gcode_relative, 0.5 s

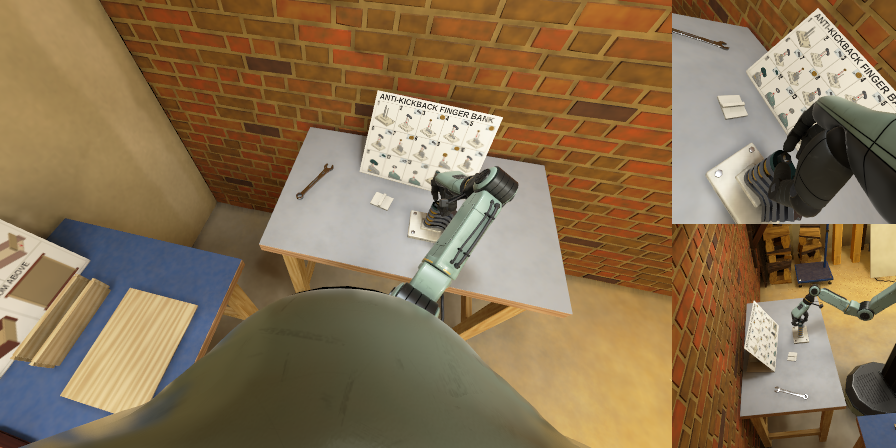R 646 -286 980, -1 -1 -100, 98 20 -1, 8, tips 22 37 128, 24 77 131, 8 52 89, -13 49 79. Base. Camera 99 4 1709, 53 3 -85, 5 -100 0

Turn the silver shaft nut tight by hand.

G91 G1 X1.4 Y1.6 Z-0.2 A-0.2 B0.2 C40.1 S8.6
